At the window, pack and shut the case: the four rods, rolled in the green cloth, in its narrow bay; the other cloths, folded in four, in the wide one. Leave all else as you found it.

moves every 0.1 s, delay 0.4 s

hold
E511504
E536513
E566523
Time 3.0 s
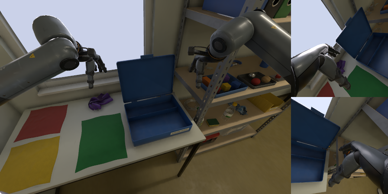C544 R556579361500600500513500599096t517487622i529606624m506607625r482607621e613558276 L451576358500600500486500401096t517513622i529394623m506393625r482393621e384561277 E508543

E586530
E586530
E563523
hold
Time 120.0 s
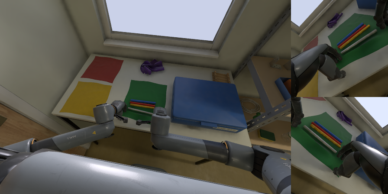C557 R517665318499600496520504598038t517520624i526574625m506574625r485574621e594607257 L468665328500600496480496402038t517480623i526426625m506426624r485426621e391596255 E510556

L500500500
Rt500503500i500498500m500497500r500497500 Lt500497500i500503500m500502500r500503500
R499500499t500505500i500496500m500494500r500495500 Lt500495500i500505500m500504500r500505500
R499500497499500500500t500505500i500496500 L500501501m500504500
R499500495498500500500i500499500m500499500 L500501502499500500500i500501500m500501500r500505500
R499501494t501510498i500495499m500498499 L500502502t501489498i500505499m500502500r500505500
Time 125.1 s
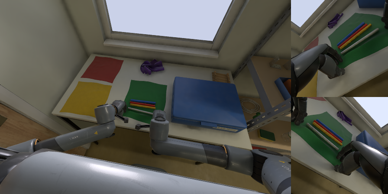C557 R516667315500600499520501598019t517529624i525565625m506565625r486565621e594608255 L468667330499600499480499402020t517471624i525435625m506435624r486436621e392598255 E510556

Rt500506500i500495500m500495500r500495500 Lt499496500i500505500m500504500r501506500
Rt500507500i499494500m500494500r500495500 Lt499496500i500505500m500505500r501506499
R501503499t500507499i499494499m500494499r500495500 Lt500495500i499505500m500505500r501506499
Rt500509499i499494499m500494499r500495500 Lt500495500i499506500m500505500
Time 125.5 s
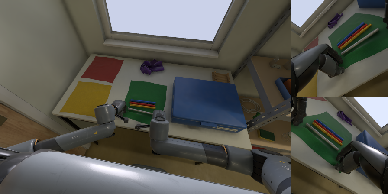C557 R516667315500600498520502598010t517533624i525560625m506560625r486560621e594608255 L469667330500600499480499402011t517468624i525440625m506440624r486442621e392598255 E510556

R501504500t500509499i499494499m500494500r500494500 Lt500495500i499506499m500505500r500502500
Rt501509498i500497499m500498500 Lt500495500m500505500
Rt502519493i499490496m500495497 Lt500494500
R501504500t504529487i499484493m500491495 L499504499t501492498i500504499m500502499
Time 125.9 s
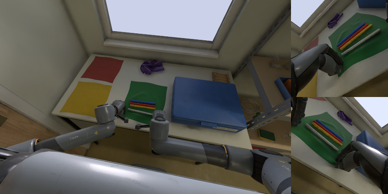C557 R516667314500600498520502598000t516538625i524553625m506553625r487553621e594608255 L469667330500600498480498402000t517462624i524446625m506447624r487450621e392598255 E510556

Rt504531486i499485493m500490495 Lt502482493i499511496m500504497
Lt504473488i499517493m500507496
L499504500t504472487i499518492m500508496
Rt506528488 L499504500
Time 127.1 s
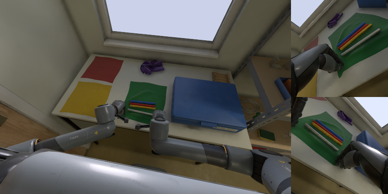C557 R516668315500600498520502598000t515544624i524550625m506549624r487547621e594608255 L469667330499600498480498402000t515457624i524451625m506452624r487452621e392598255 E510556

L499505500
R501504500
L499504500
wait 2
R501503500 L499503499
R501501500 L499501499
R501499500 L499499500
R501496500 L499496500
R500494500 L500494500
R500494500 L500494500
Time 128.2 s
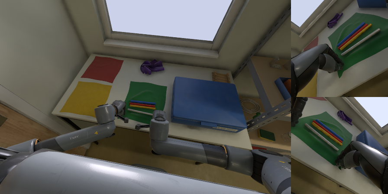C557 R516667314500600498520502598000t515544624i524550625m506549624r487547621e594608255 L469667330499600498480498402000t515457624i524451625m506452624r487452621e392598255 E510556

R500495500 L500495500
R500496500 L500496500
hold
Rt502498500i500501500m500502500r500504500
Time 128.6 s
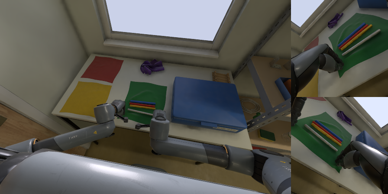C557 R516666314500600498520502598000t515544624i524550625m506549625r487547621e594608255 L468665330499600498480497402000t515457624i524451625m506452625r487452621e392597255 E510556

hold
hold
Lt502501500i500498500m500497500r500496500
Rt501503499i500498499m500499500 Lt501502499i500497500m500496500
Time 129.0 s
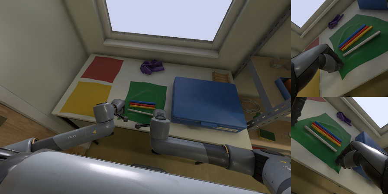C557 R516664314500600498520502598000t515544624i524550625m506549625r487548621e594608255 L468664330499600498480498402000t515457624i524451625m506452625r487452621e391597255 E510556

Rt501502499m500499500 Lt502489496i499508497m500504499r500501500
Rm500500499 Lt503479491i499515494m500508497
Rm500500499 Lt504473488i498519492m500510496
Rt501503499
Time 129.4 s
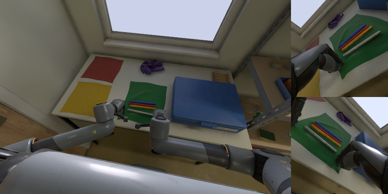C557 R516664314500600498520502598000t516541624i524552625m506551624r487551621e594608255 L468664330499600498480498402000t516458624i524449625m506451625r487451621e391597255 E510556

Rt501504498
Rm500499500
Ri500498499
hold
hold
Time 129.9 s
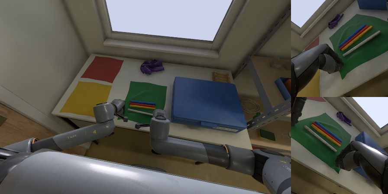C557 R516664314500600498520502598000t516541624i524552625m506551624r487551621e594608255 L468664330499600498480498402000t516456623i524450625m506451625r487453621e391597255 E510556

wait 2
Rt500501499i500501500m500502500r500502500 Lt504478491i499514494m500506497r500497501
R501499501t500488501i501513502m500509501r499509501 L500500501t502498498i500497500m500491501r499488502
Rt500473501i502523502m500529503r498526501 L500499501t501523502i502475502m500476501r497471502
R501499502t500468501i503530501m500530501r497530500 L499499501t500534501i503468500m500469500r497467501
R501499503i502521499r498522499 L499499501t501532501i503471500m500478500r498479499
R501498503t500489499i501512498m500511498 L499499501i501486498m500486499
R501499503m500504499r500504499 L499499502m500493499r500495498
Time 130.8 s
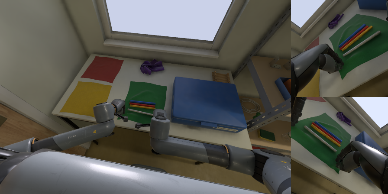C557 R516664314500600498520502598003t516537623i524558626m506555624r487556622e594608255 L468664330499600498480498402000t516456623i524447625m506447625r487446622e391597255 E510556

R502499503t501500500 L500499502
R502499503t501500500 L500499502
R501499504 L500500502
R500501504 L500501502
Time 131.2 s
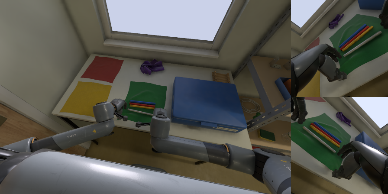C557 R517664315500600498520502598057t516510624i527583625m506583625r484583621e595607255 L468663330499600498480498402054t517489624i527417625m506419625r484420622e391596255 E510556

R500501503 L500501501500500499500
R500501502 L500501501
R501502502 L500501500
R501502501501500501500 L501501500
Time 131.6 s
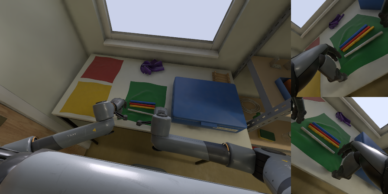C557 R517664317500600498520502598058t517510624i527584625m506584625r484584621e595607256 L468663331499600498480498402057t517490624i527417625m506416625r484416621e391596256 E510556

R501501501
hold
hold
hold
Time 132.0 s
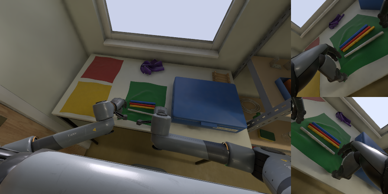C557 R517664318500600498520502598058t517510624i527584625m506584625r484584621e595607256 L468664332500600498480498402057t517490624i527417625m506416625r484416621e391597256 E510556

R499503500 L500502500
R499505500 L500505500
R500506499 L500506500
R500505499 L500505500
R500504499 L500503500
